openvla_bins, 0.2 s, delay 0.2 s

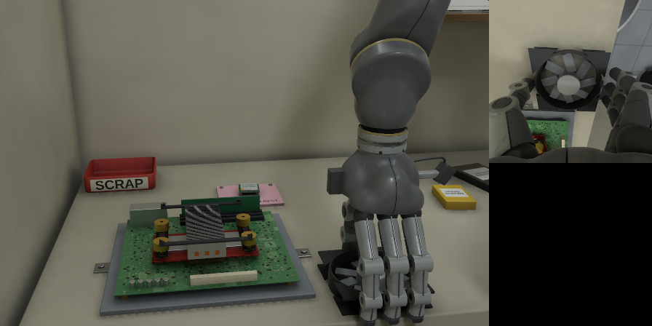R 170 148 690, 1 94 34, 13 34 -93, 135, tips 0 -81 176, 30 79 178, 0 78 178, -30 78 178. Base. Camera 398, 0 -94 -34

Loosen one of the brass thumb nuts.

128 115 124 128 128 128 228 128 128 128 128 128 128 128 128 128 128 128 128 128 128 128
